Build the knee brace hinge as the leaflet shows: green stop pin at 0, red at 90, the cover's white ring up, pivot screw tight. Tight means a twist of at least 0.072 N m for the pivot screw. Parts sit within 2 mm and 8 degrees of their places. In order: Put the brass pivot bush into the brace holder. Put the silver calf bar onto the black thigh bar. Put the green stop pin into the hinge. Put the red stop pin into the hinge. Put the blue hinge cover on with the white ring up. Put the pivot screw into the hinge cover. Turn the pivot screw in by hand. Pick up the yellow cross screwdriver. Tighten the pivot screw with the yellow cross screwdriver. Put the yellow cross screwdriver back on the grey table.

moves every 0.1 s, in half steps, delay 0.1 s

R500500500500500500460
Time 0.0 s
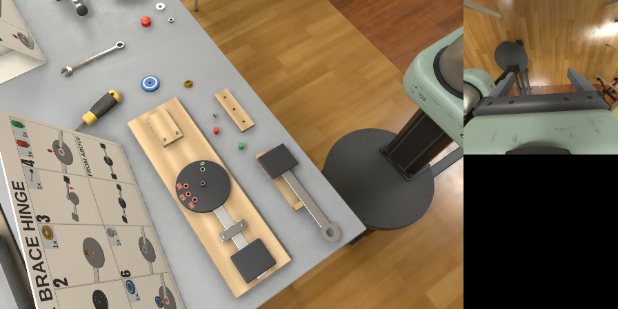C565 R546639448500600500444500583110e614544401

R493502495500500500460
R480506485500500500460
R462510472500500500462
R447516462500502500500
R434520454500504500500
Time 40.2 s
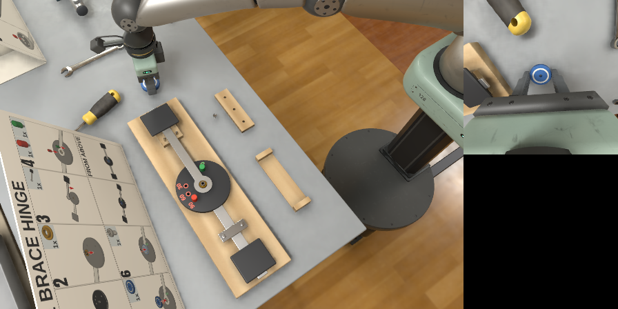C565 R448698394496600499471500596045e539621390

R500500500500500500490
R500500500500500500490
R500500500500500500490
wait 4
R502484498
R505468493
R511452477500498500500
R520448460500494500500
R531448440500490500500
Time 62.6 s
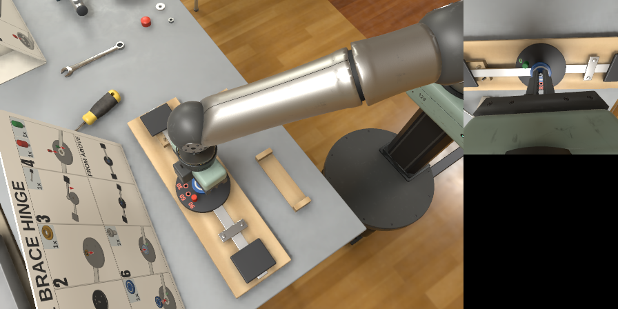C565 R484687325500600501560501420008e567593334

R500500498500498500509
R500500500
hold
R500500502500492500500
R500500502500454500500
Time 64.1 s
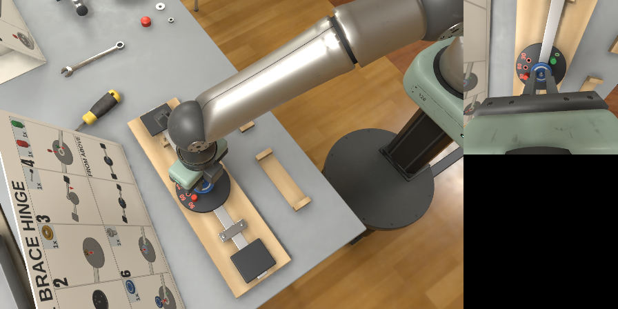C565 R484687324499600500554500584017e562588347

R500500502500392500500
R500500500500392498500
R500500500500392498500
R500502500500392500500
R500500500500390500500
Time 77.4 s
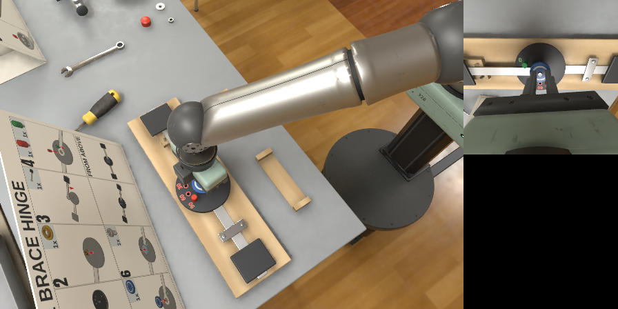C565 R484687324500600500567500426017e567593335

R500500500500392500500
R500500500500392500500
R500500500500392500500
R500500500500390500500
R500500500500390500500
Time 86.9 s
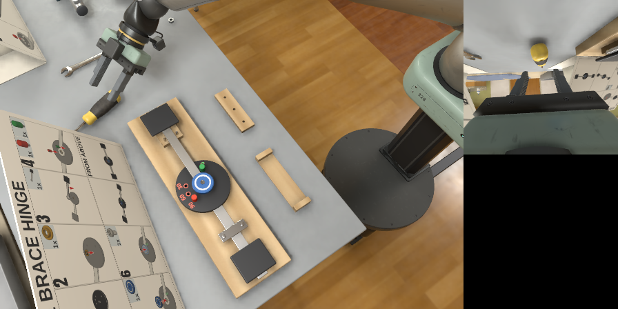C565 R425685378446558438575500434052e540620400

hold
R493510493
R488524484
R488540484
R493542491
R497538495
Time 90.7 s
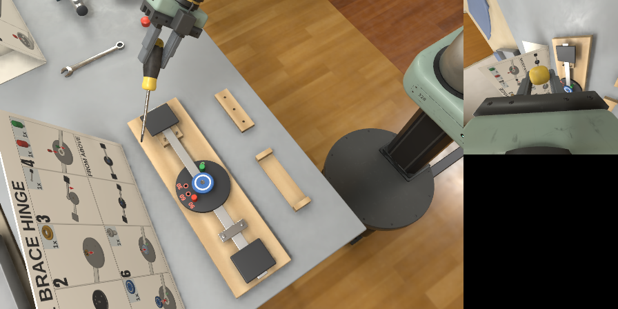C565 R460652372451571449567568530033e567568395

R526472447535460525500
R524474447535458523500
R522476445535458521500
R523478443533458521500
R523480443533458521500
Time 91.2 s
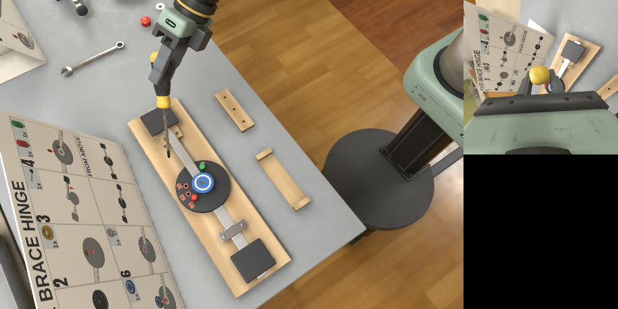C565 R467644357453576456531561573033e575561387

R523484443533456521500
R523484441531456521500
R523486441532456519500
R523488441534454519500
R523490441532454519500
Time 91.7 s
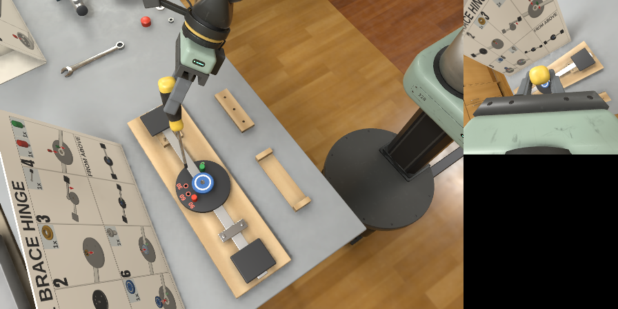C565 R473640340456581461485536592033e580558380

R525494443530456516500
R524500445530458515500
R525508451527462512500
R524516463521468511500
R521522479511480508500
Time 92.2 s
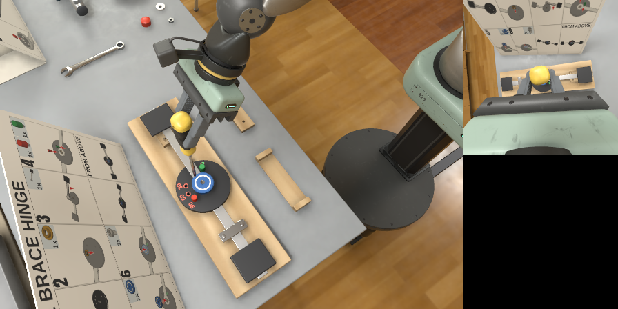C565 R479640326458585467446506584033e583557372

R520524491506490503500
R512514498
hold
hold
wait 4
R502506502
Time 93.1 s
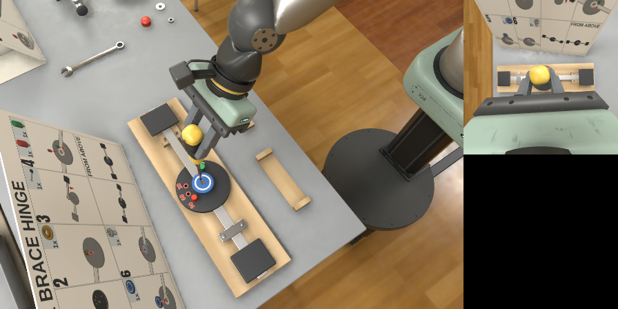C565 R483644324459585468440501580033e584557372

R503512505
R503512505
R502510502
R500508500
R498508500
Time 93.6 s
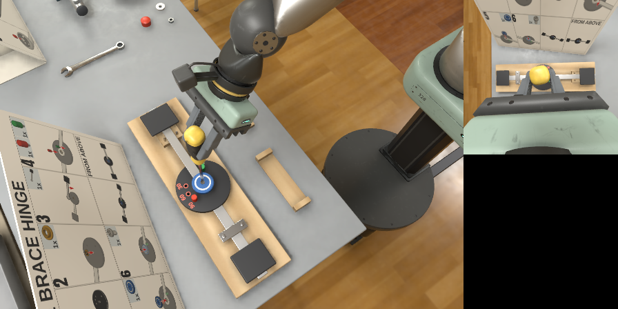C565 R483647324459585468440501580033e583557372

R500508500
R500506500
R500506500
R500508502
hold
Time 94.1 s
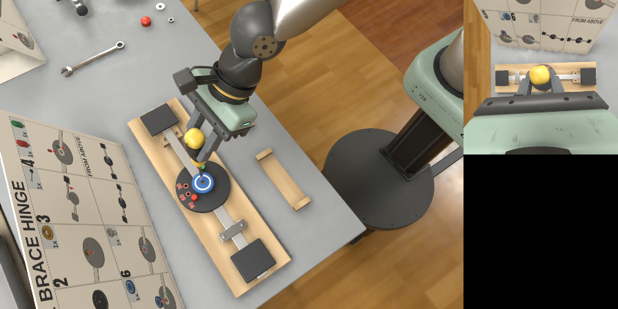C565 R483648324458585467440501580033e583557372

hold
hold
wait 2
R500510500502514500500
R498510502502530498500
R498510502502536498500
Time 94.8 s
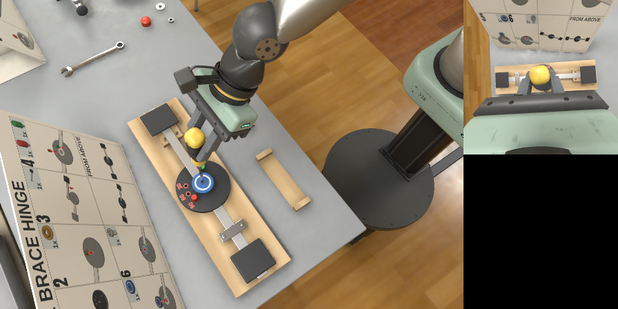C565 R483648324457585469443502582033e584557371

R500510502502536500500
R500508502502534500500
R500508502500534498500
R499508504500536498500
R500508502502536500500
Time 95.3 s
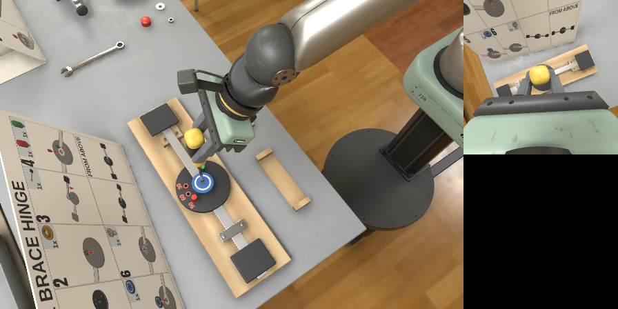C565 R483649325449585486476502597033e589557358

R500508502502538498500
R499508504500538498500
R501508504500536500500
R502508502500536500500
R500506502502528498500
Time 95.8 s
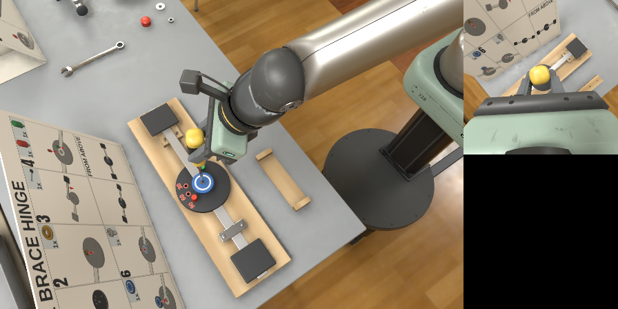C565 R483649325447585503508502600033e593561345

R500506502502520498500
R500506502500516500500
R500506502500514500500
R500506502500514500500
R500506502500516500500
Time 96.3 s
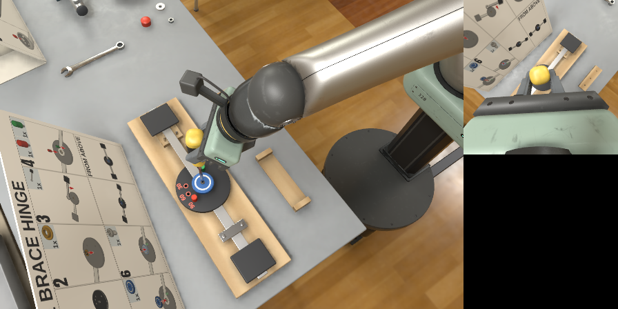C565 R483649325449585511523501597033e595565339

R500506502500524500500
R500506502500532500500
R500506500502528500500
R500506502502520500500
R502506502500516500500
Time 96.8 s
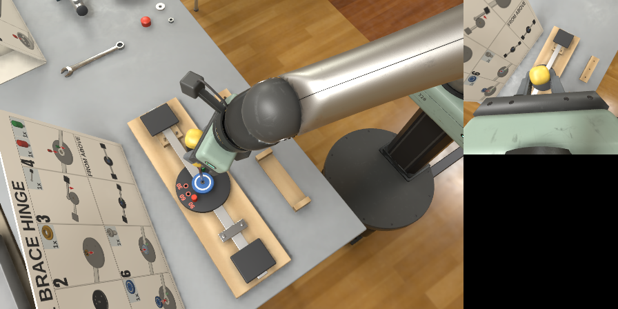C565 R483649325452585521541501591033e595569333

R500506502500516500500
R500506502500516500500
R502506502500516500500
R500500500500498500500
hold
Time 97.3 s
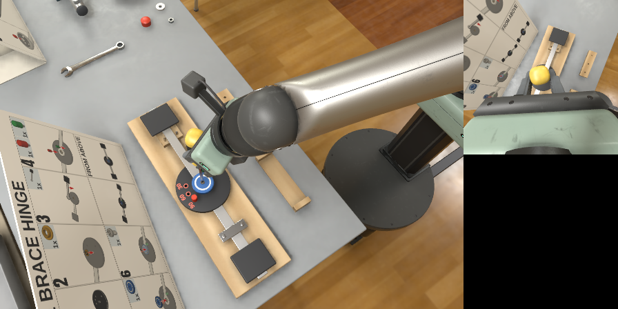C565 R483649325454585526550501586033e594572330

hold
hold
hold
R500502500500504500500
R500506500500510500500
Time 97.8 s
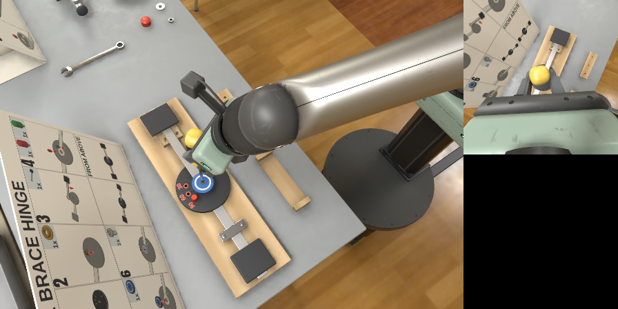C565 R483649325453585524548501588033e594571330

R500506500500516500500
R500508500500524500500
R500508502500532500500
R502508500500534500500
R502508502500526500500
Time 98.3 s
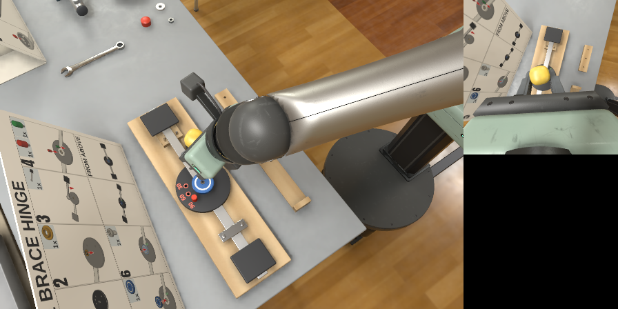C565 R483649325458585532561501579033e593576327

R502508502500518500500
R500508502500516500500
R500508502500516500500
R500508502500514500500
R500508502500514500500
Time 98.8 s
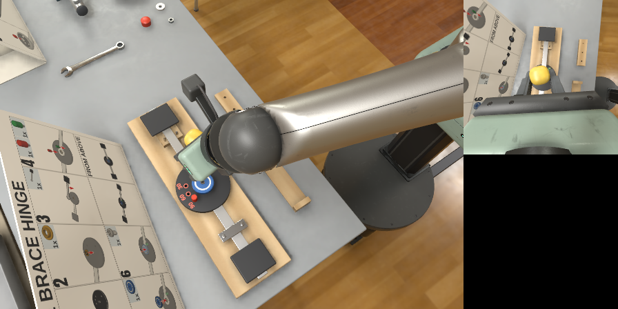C565 R483649325464585538573501569033e591580324

R500508502500520500500
R502508502500524502500
R502508502500518502500
hold
hold
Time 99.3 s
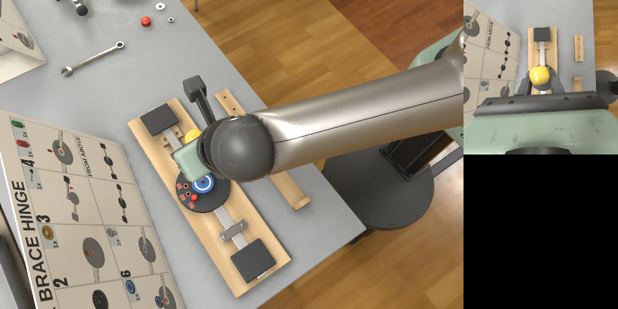C565 R483649326468585542580501560033e589583323

R500494502498502500500
R498482502498496500500
R488472500498498500500
R479468503495502503500
R468482526483510508500
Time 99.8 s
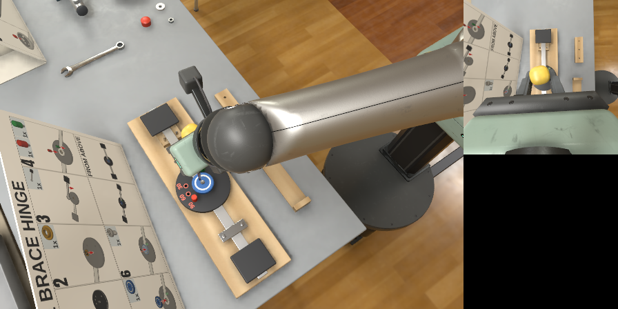C565 R482644326467585540580502561033e588582324

R462482553470516514500
R463490573459522516500
R466502578453526517500
R470512583451528515500
R472516583452528513500
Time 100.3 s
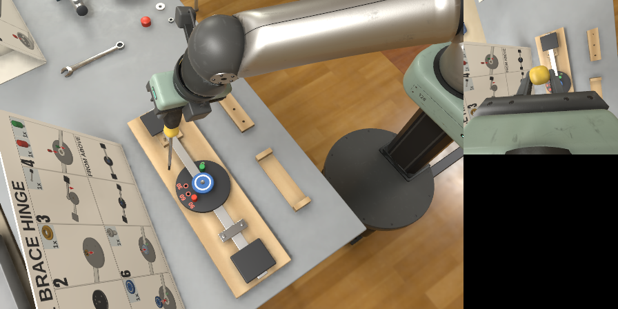C565 R472643343461590517587531538033e584573336

R472522581452528511500
R472524579450528509500
R471528575450528507500
R470532570451528503500
R468534564451526501500
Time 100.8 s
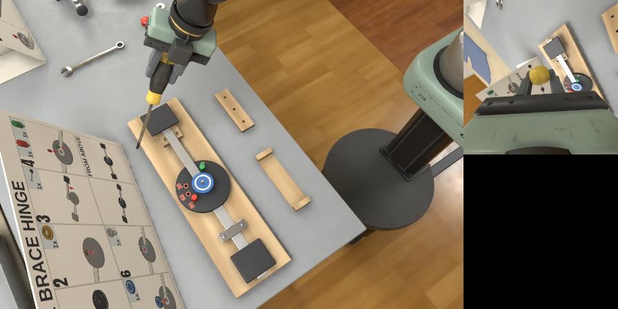C565 R465649362454588490589546499033e577566358

R468538564453524501500e453520576
R465544562452522499500e447534575
R459552557448522496500e438548578
R450560553446522494500
R445566545449522492500
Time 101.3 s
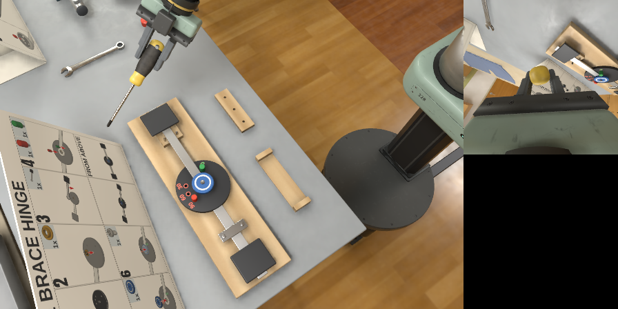C565 R454662381448576460583533455033e563573379

R439572530453518491500
R435574515459514492500
R434578494467512493500
R434576478475508494500
R438568465482506497500
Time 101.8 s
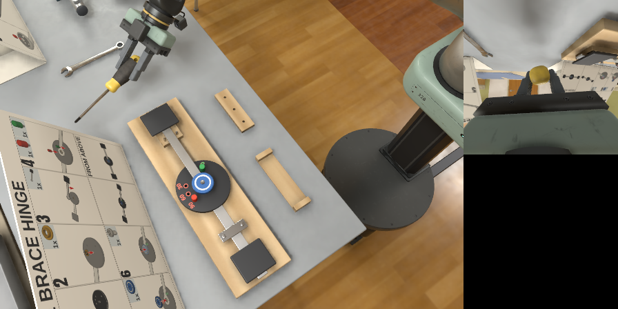C565 R437681386446561441576505435033e546600396

R446558458490502499500
R456546457496500499500
R465538463
R476526470
R485516478
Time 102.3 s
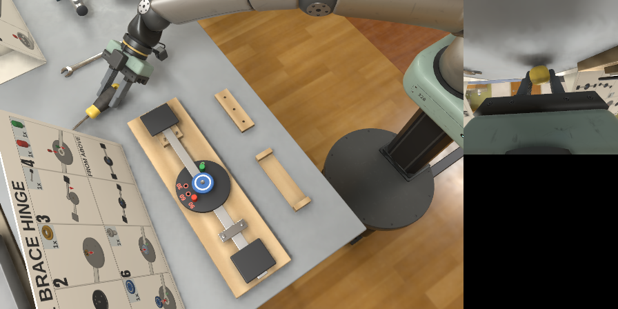C565 R424695377446558439575500434033e539627396

R492508489
hold
hold
hold
R500500498500500500519
hold
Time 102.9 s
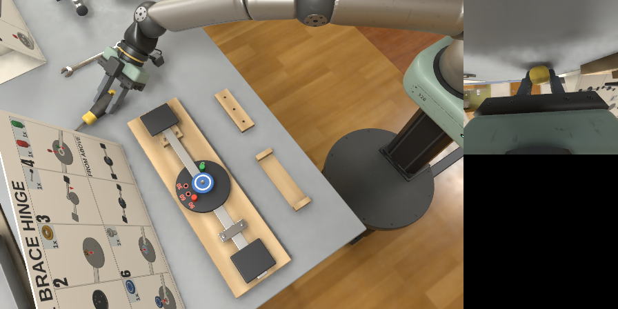C565 R423696375446557439575500434033e538632395

hold
hold
R502492502
R504476503
R507454509
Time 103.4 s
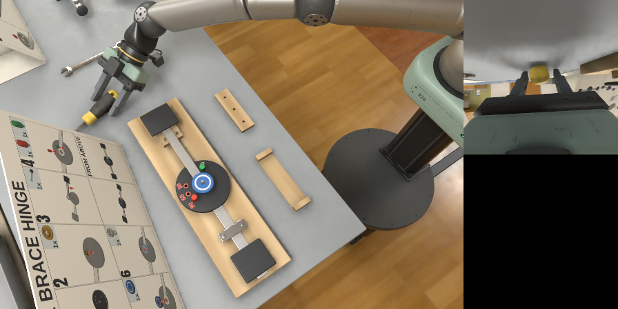C565 R423696375446558439575500434052e538631395

R514436516
R523426526
R530422533
R530428533e520426503
R526438530e518442501
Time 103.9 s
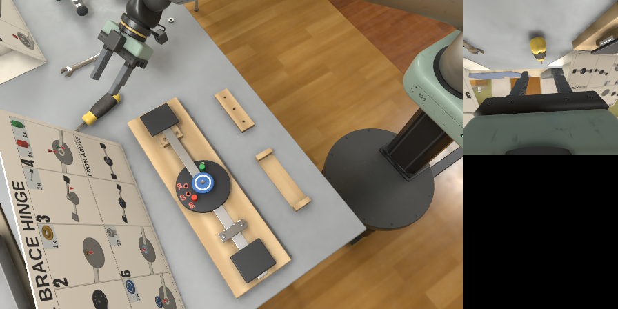C565 R427678380446557439575500434052e541612396

R519454521
R514466516
R509478509
hold
hold
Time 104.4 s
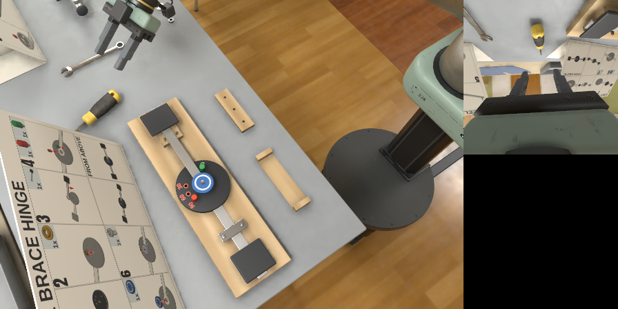C565 R433666386446557439575500434052e545601397

hold
hold
hold
hold
hold
